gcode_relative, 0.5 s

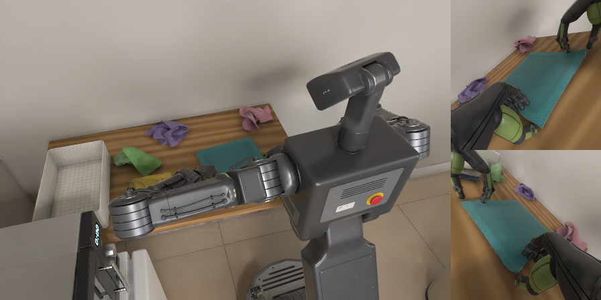R 303 56 926, 6 18 -98, 87 47 14, 39, tips 15 19 125, 21 74 126, 4 74 126, -14 75 123, -29 76 110. L 300 292 925, 5 -19 -98, -88 45 -13, 38, tips 15 -20 125, 21 -75 126, 4 -72 126, -13 -75 123, -29 -76 110. Base. Camera -444 442 1863, 68 -19 -71, -29 -95 -3

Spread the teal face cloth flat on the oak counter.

T1 G91 G1 X-3.3 Y-3.4 Z5.1 A0.0 B0.0 C0.0 S52.1
T1 M100 (thumb) 0.1 2.6 -0.1
T1 M100 (index) 0.2 2.3 -0.3
T1 M100 (middle) -0.1 3.0 -0.2
T1 M100 (ring) 0.7 3.3 -0.1
T1 M100 (little) 1.6 4.0 -0.4
T2 G91 G1 X-3.6 Y3.7 Z6.0 A0.0 B0.0 C0.0 S52.2
T2 M100 (thumb) -0.2 -1.6 -0.3
T2 M100 (middle) -0.2 -4.5 0.2
T2 M100 (little) 0.6 -4.4 -0.3
